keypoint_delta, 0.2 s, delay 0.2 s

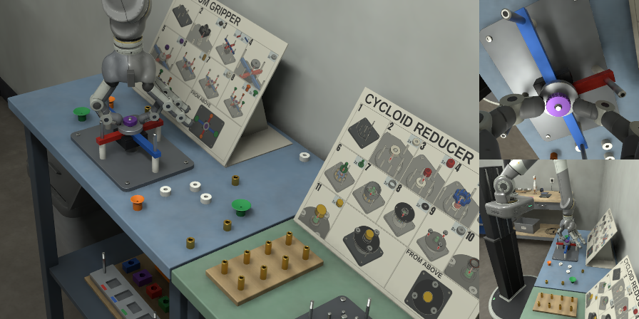R -195 882 1472, 0 100 0, 98 0 19, 33, tips 0 -29 158, 30 124 158, 0 27 160, -30 123 158. Camera 962, 3 55 83, 100 -5 0

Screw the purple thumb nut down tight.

R500504500506499497495499504t500503500i500501500m500498500r500501499
